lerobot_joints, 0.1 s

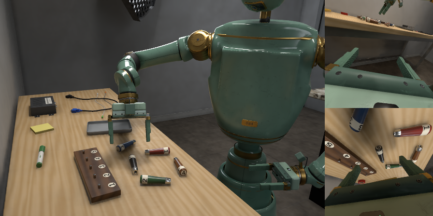R joints 38 73 -40 112 94 -71 15, 477 -351 941, 39 26 -88, -59 81 -2, 110. L joints -13 27 -27 99 136 -47 73, 298 58 804, 38 -92 -7, -92 -38 -2, 110. Torso joints 344. Camera 1162 51 1314, -88 -37 -31, -39 92 2
{"right_j1.pos": 37.8, "right_j2.pos": 72.8, "right_j3.pos": -40.1, "right_j4.pos": 111.9, "right_j5.pos": 94.1, "right_j6.pos": -71.5, "right_j7.pos": 15.1, "right_grip.pos": 100, "left_j1.pos": -13.0, "left_j2.pos": 27.4, "left_j3.pos": -27.0, "left_j4.pos": 99.0, "left_j5.pos": 136.3, "left_j6.pos": -46.5, "left_j7.pos": 72.5, "left_grip.pos": 100, "t1.pos": 344.5}

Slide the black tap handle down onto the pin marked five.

{"right_j1.pos": 38.7, "right_j2.pos": 74.1, "right_j3.pos": -39.8, "right_j4.pos": 113.3, "right_j5.pos": 95.0, "right_j6.pos": -71.6, "right_j7.pos": 15.8, "right_grip.pos": 100, "left_j1.pos": -13.3, "left_j2.pos": 28.2, "left_j3.pos": -27.0, "left_j4.pos": 101.0, "left_j5.pos": 135.7, "left_j6.pos": -45.4, "left_j7.pos": 72.5, "left_grip.pos": 100, "t1.pos": 330.3}
